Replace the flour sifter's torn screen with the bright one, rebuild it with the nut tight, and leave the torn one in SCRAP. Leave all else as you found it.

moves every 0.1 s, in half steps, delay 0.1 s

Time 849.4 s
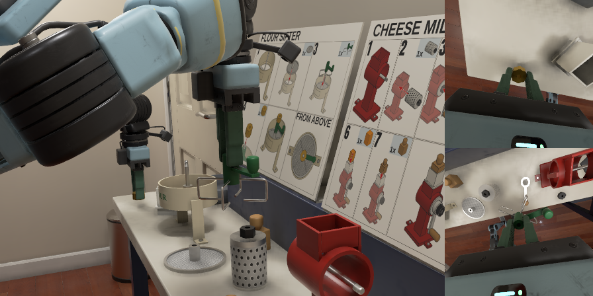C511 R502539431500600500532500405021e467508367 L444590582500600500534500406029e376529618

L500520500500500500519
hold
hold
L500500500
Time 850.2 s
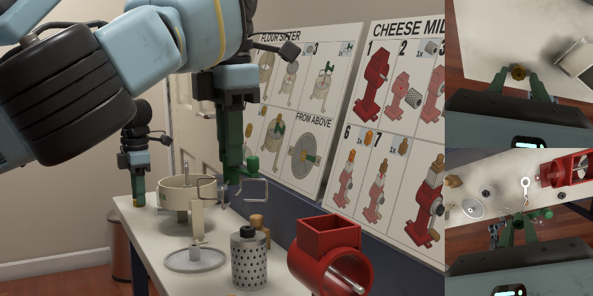C511 R502539431500600500532500405021e467508367 L444591582500600500534500406048e376530618

L505404490e507462496
L513398481e517460493
L522404470
L528420457500500500500
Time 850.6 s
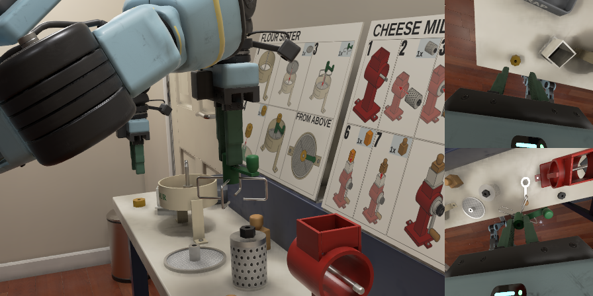C511 R502539431500600500532500405021e467508367 L446571579500600500534500406042e378523617

L538436443
L547456429
L555470420e582470460
L557478413e586466449
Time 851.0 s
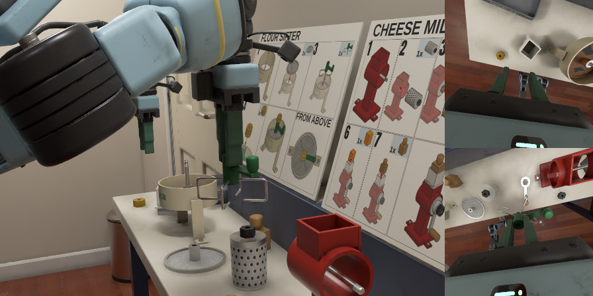C511 R502539431500600500532500405021e467508367 L455558565500600500534500406042e391515612

L558480412
L560478410
L558478412
L555482414
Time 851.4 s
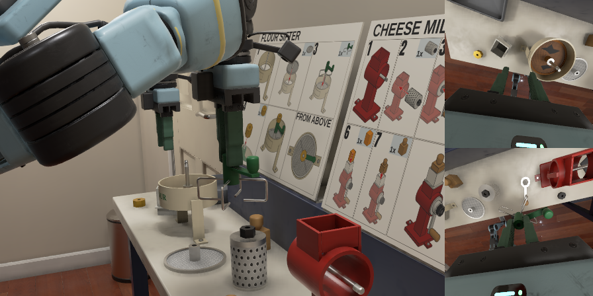C511 R502539431500600500532500405021e467508367 L468553546500600500534500406042e410509600

L551486421e558484433
L538498443e540488449
L524510463
L511516485
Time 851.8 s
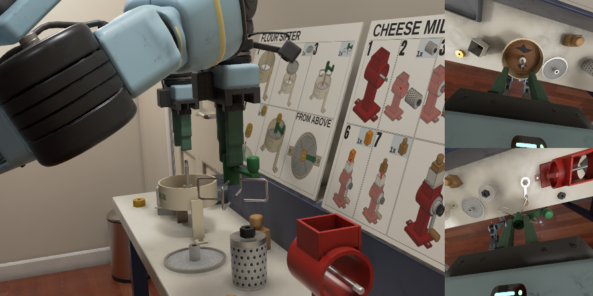C511 R502539431500600500532500405021e467508367 L478551531499600500534501406042e423506586

L503514497
L500508500
hold
hold
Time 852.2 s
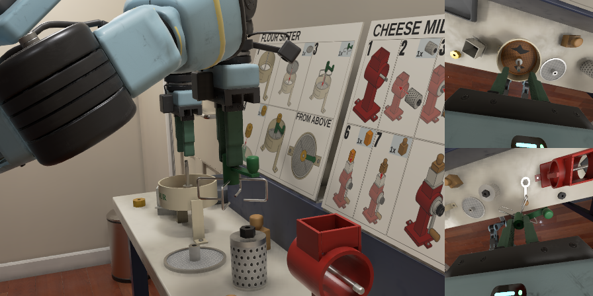C511 R502539431500600500532500405021e467508367 L478554529500600500534500406042e425507584

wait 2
L500528500
L501556502
L501576502
L500580500
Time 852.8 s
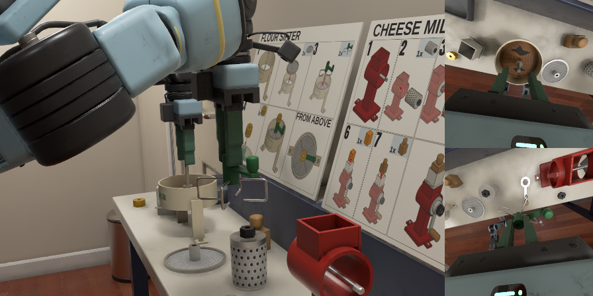C511 R502539431500600500532500405021e467508367 L478560530500600500534500406042e426510585

L497568500e504526505
L500546500
L500522500
hold
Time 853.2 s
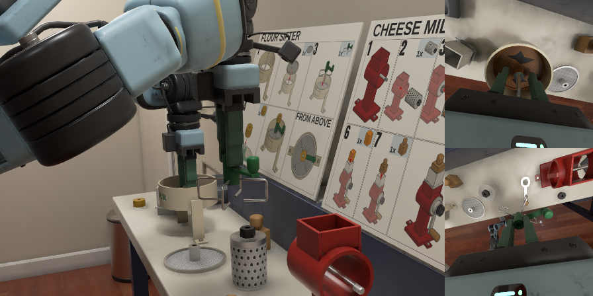C511 R502539431500600500532500405021e467508367 L479574530500600500534500406042e427517586

hold
L500500500500500500460
L500500500500500500460
L500500500500500500460
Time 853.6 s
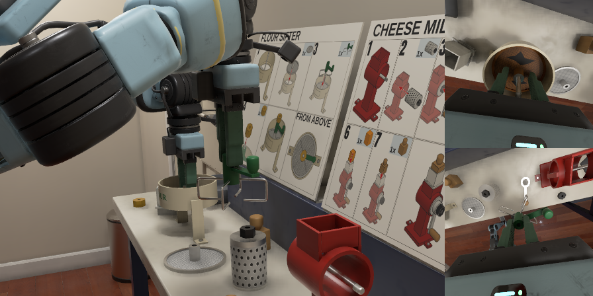C511 R502539431500600500532500405021e467508367 L478575530500600500534500406035e427517586

L500500500500500500472
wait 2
L500496500
L500478500
L500456500
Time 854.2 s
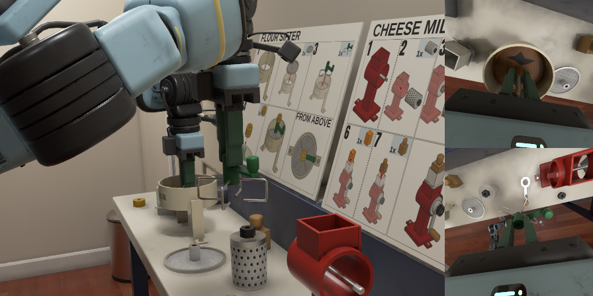C511 R502539431500600500532500405021e467508367 L478575530500600500534500406019e427517586

L500432500
L500418500
L500416500
L500424503
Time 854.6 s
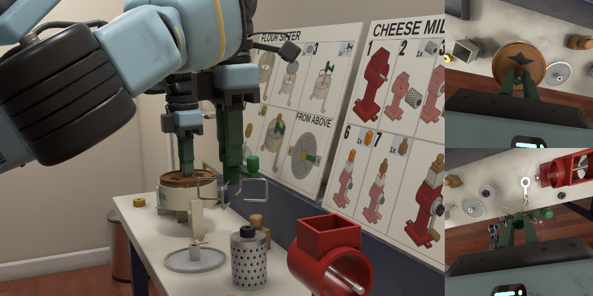C511 R502539431500600500532500405021e467508367 L479561530500600500534500406019e426511585

L498440510
L496460522e485480508
L494480548e474488525
L490496573
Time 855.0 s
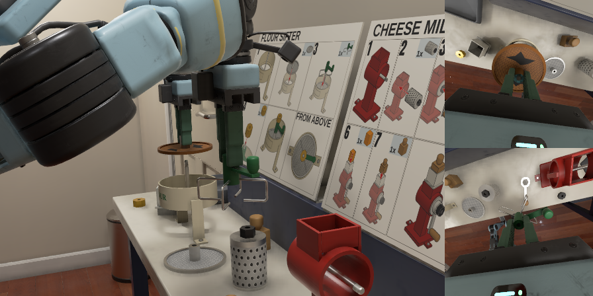C511 R502539431500600500532500405021e467508367 L478548532500600500534500406019e423505585

L487506591
L485512598
L484514600
L485512601
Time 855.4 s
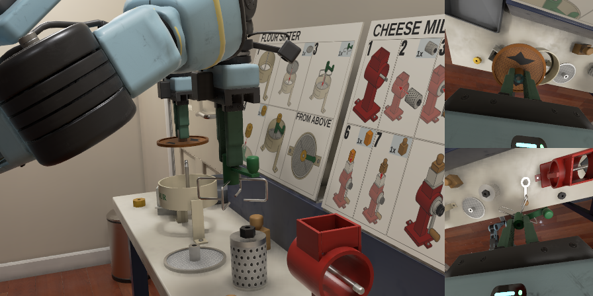C511 R502539431500600500532500405021e467508367 L475548551500600500534500406019e414508596

L485512601e452512539
L488514601e454514535
L499516596e469516525
L515518590e485514513
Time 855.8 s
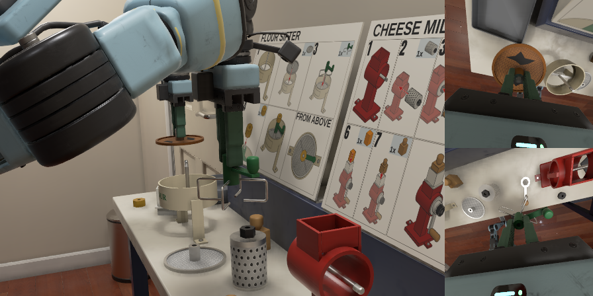C511 R502539431500600500532500405021e467508367 L472551573500600500534500406019e403512605

L536522583e507510499
L551528573
L557536559
L554546546
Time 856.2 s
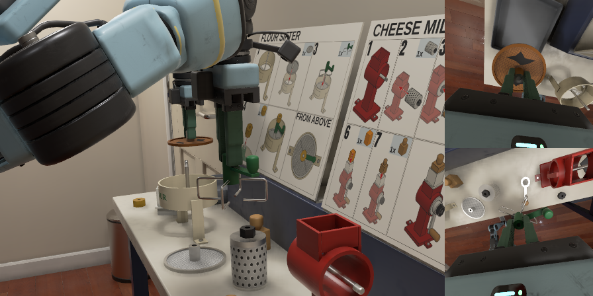C511 R502539431500600500532500405021e467508367 L479556592500600500534500406019e404515606

L543562534
L531576523500500500500
L519576513
L510564505
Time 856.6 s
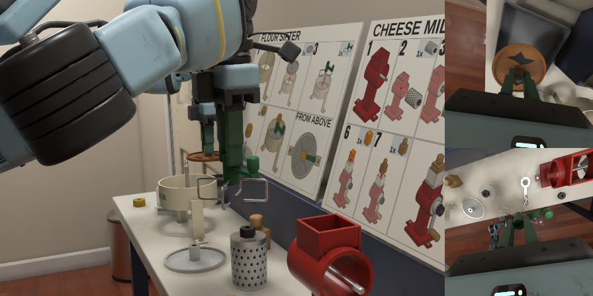C511 R502539431500600500532500405021e467508367 L488570600500600500534500406019e412521602

L504544502
L500524500
L499510498
hold
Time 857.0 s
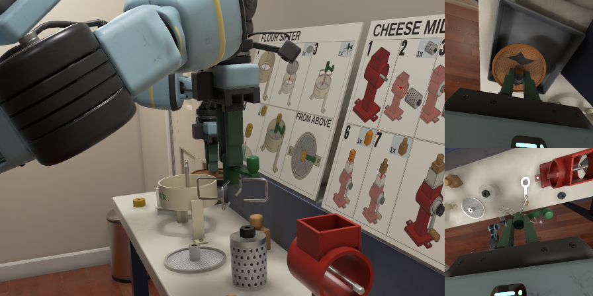C511 R502539431500600500532500405021e467508367 L490580601500600500534500406019e413526602

hold
hold
hold
L513500494
L524504487
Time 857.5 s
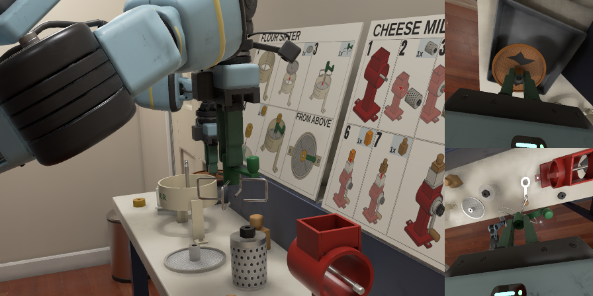C511 R502539431500600500532500405021e467508367 L490580601500600500534500406019e412526602

L521512487
L512522492
L504532499502500499500
L502542499
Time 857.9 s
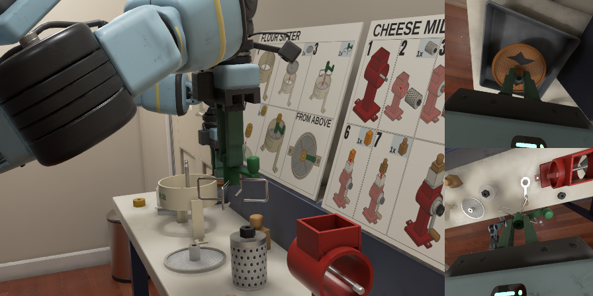C511 R502539431500600500532500405021e467508367 L494584599500600500534500406019e416528599

L500538500
L500528500500500500523
L500516500
hold
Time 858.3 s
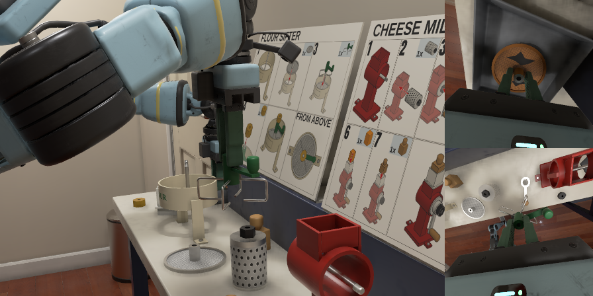C511 R502539431500600500532500405021e467508367 L494592599500600500534500406033e417531599

hold
L500494500
L500476500
L500452500
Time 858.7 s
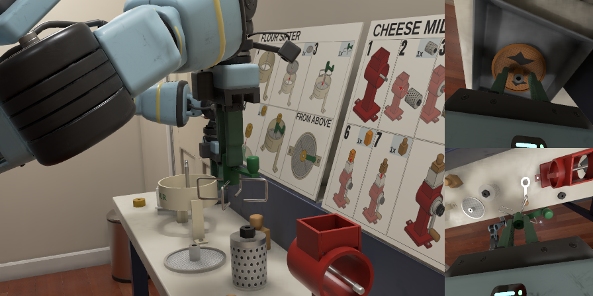C511 R502539431500600500532500405021e467508367 L494591599500600500534500406042e417532599

L497424497
L493404495e497450500
L486400491e489446502
L476406484
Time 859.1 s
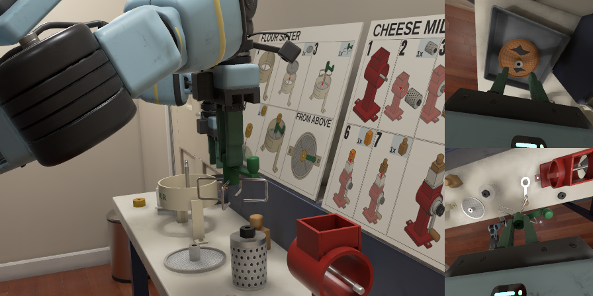C511 R502539431500600500532500405021e467508367 L493573598500600500534500406042e416524599

L466424479
L457450472
L444472461
L437486452
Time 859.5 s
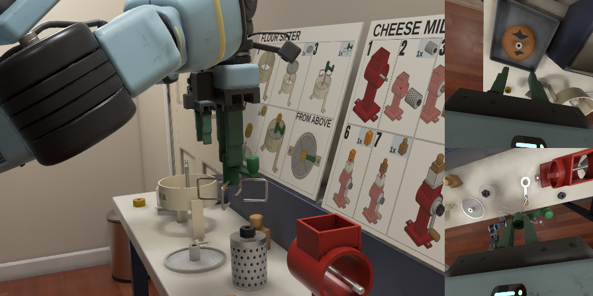C511 R502539431500600500532500405021e467508367 L484559592500600501534500406042e410516602

L442492439
L454494426
L477492413e506484492
L495488403
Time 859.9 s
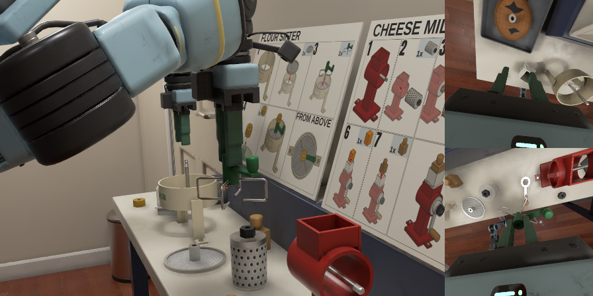C511 R502539431500600500532500405021e467508367 L473557578500600501534500406042e402515607

L505486397
L512484396
L514484395
L514484395e552478447
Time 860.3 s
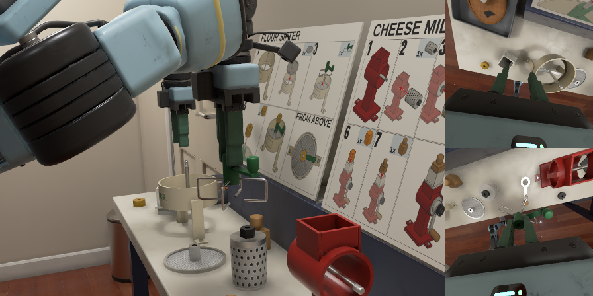C511 R502539431500600500532500405021e467508367 L474553555500600501534501406042e411511600

L515488396499500498500e549478444
L514492395e548482439
L514500395e547490438
L514504395e547494432
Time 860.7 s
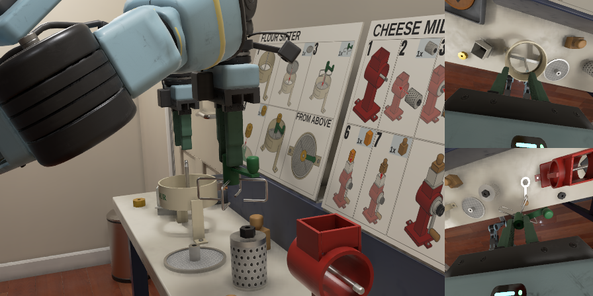C511 R502539431500600500532500405021e467508367 L477551532500600500534500406042e422507588

L512508396e544496429
L512514399e542500426
L514520397e539506423
L512528402e536508420
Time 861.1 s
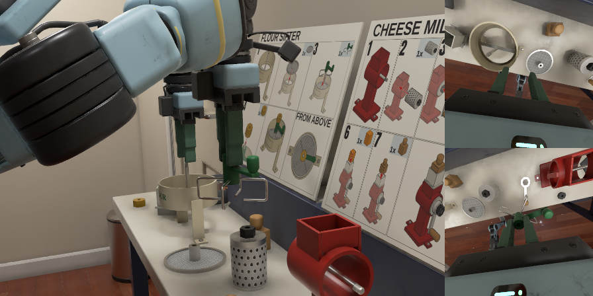C511 R502539431500600500532500405021e467508367 L480553509500600500534500406042e432506571

L511542416
L509558431
L506578452
L504590465
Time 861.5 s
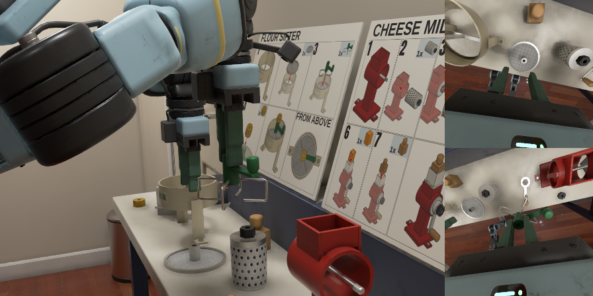C511 R502539431500600500532500405021e467508367 L483564491500600500534500406042e440510556

L503584482
L501568492
L502544499
L500526500
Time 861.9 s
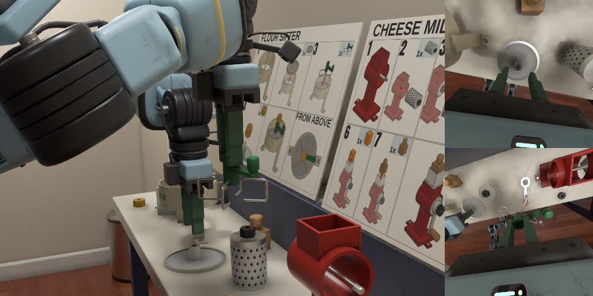C511 R502539431500600500532500405021e467508367 L483581488500600500534500406042e443519553

hold
hold
hold
L500500500
hold
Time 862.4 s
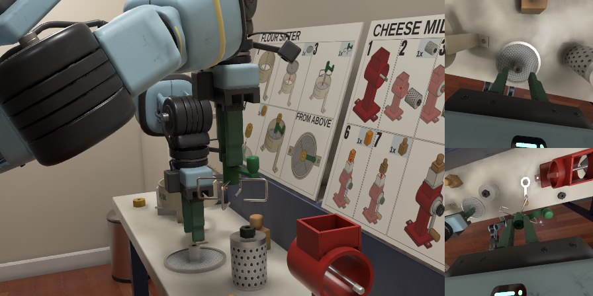C511 R502539431500600500532500405021e467508367 L483583488500600500534500406042e443521553

hold
L498520501
L498540504
L498542504
L498534501
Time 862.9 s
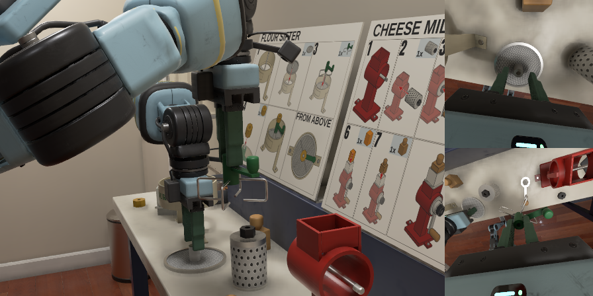C511 R502539431500600500532500405021e467508367 L483589488500600500534500406042e443523553

L500520500e502502496
Le500494497
hold
L500500500500500500460
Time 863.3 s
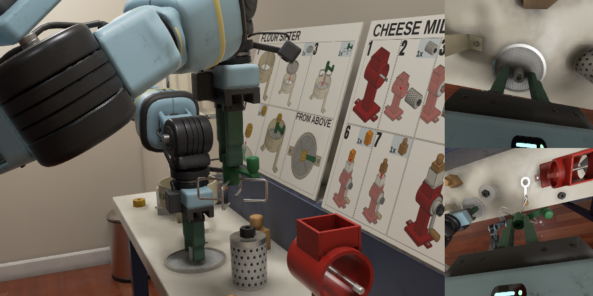C511 R502539431500600500532500405021e467508367 L483592488500600500534500406042e443525553

L500500500500500500460
L500500500500500500460
hold
hold
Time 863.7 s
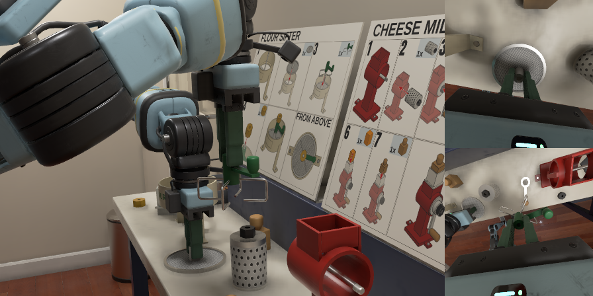C511 R502539431500600500532500405021e467508367 L483593488500600500534500406019e443525553

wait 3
L500474500
L500446500
L500422500
L500406500
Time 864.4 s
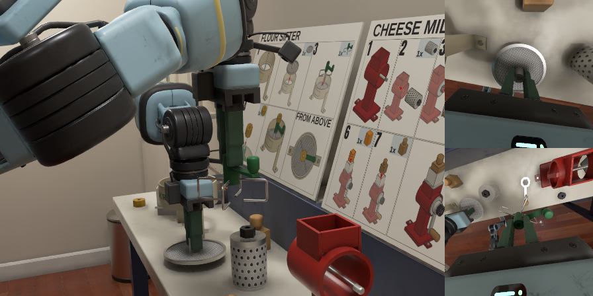C511 R502539431500600500532500405021e467508367 L483587488500600500534500406019e443522553

L499398508
R498500504 L499400517
R492500521 L496410532
R485500540 L496424546
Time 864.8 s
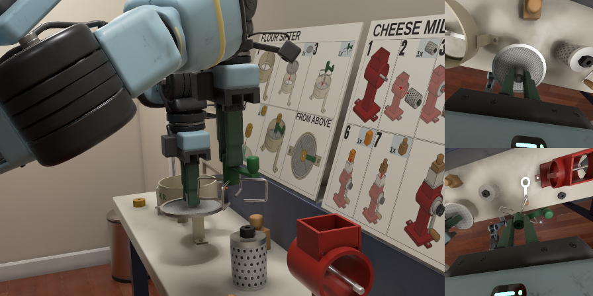C511 R502539431500600500532500405021e467508368 L483565490500600500534500406019e440511554

R478500562 L494442566
R474498579e522472550 L492458579
R469498586 L490472591e467484569
R467500587 L491478599
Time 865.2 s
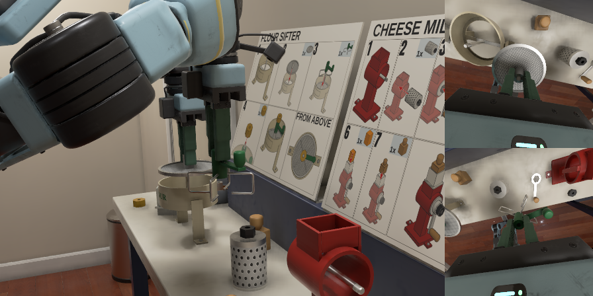C511 R497539444500600500532500405021e471504375 L481552503500600500534500406019e435505565

R469500586 L489484597
R472500580 L490492589
R476500566 L494502563
R481500548e507484542 L496512538
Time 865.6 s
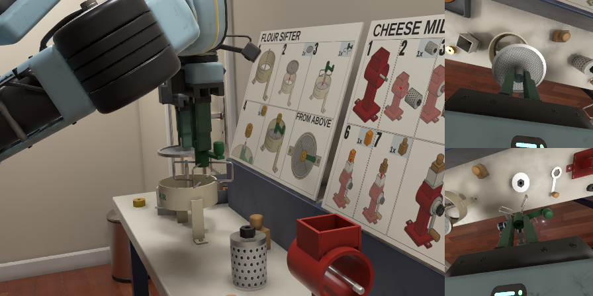C511 R490539463500600500532500405021e476500389 L479548524500600500534500406019e427505580

R490500525 L498516515
L500514503
R500500500
L500502500
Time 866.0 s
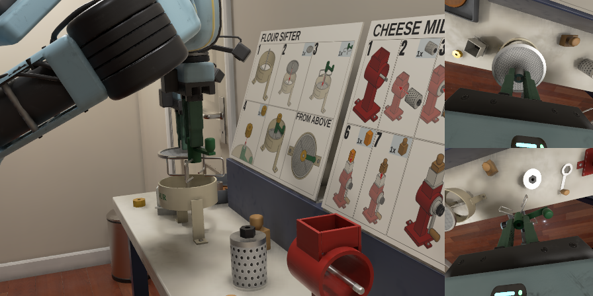C511 R488539470500600500532500405021e477497395 L478551530500600500534500406019e425507584

hold
hold
hold
L500508500
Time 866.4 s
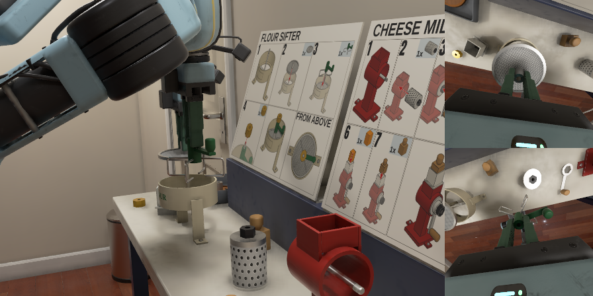C511 R488539470500600500532500405021e477498395 L478551530500600500534500406019e425507584

L500516500
L498522501
L498524501
L500524500
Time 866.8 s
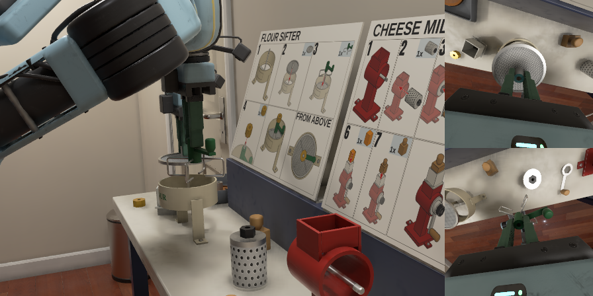C511 R488539470500600500532500405021e477498395 L478554530500600500534500406019e425509585

L500522500e500506503
L500512500e497498503
hold
L500500500
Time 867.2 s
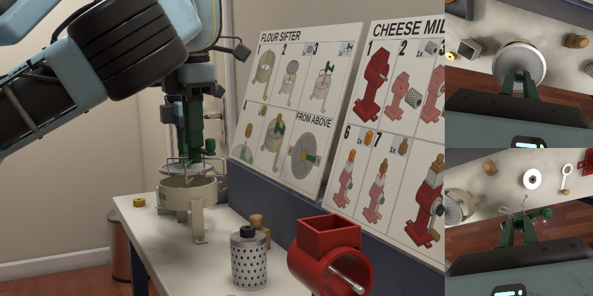C511 R488539470500600500532500405021e477498395 L478559530500600500534500406019e425510585

R500500500
hold
hold
L500528500
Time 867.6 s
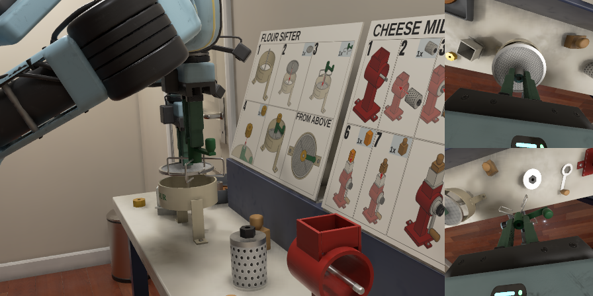C511 R488539470500600500532500405021e477498395 L478559530500600500534500406019e425510585

L500556500
L500568500
L500562500
L500542500
